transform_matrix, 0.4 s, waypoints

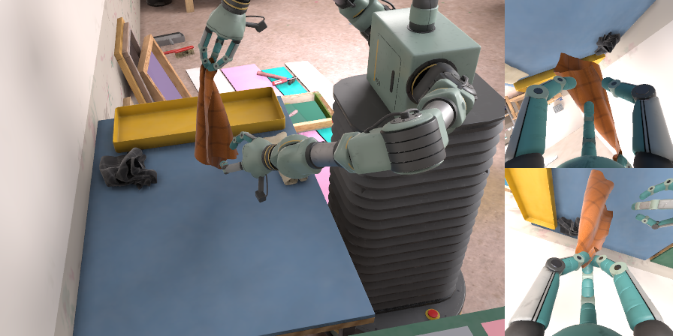R 562 34 404, 40 -12 -91, 26 97 -1, 0, tips 0 -8 147, 1 8 148, -7 1 148. L 539 139 190, 50 -72 -47, 82 57 0, 45, tips 0 30 146, 26 -15 147, -26 -15 147. Base. Camera 619 1151 961, -10 -78 -62, -98 16 -5
right matrix: -0.877 0.259 0.404 0.562 0.232 0.966 -0.116 0.034 -0.420 -0.008 -0.907 0.404; gripper: 0.000; thumb: 0.000 -0.008 0.147; index: 0.001 0.008 0.148; middle: -0.007 0.001 0.148
left matrix: -0.268 0.821 0.504 0.539 0.388 0.571 -0.724 0.139 -0.882 0.002 -0.472 0.190; gripper: 0.045; thumb: 0.000 0.030 0.146; index: 0.026 -0.015 0.147; middle: -0.026 -0.015 0.147
base: 0.000 0.000 0.000

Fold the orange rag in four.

right matrix: -0.878 0.258 0.404 0.562 0.231 0.966 -0.115 0.033 -0.420 -0.008 -0.907 0.403; gripper: 0.017; thumb: 0.000 0.010 0.137; index: -0.018 -0.010 0.131; middle: 0.016 -0.009 0.132
left matrix: -0.267 0.821 0.504 0.539 0.390 0.571 -0.723 0.139 -0.882 0.004 -0.472 0.190; thumb: 0.000 0.031 0.146; index: 0.027 -0.016 0.146; middle: -0.027 -0.015 0.147
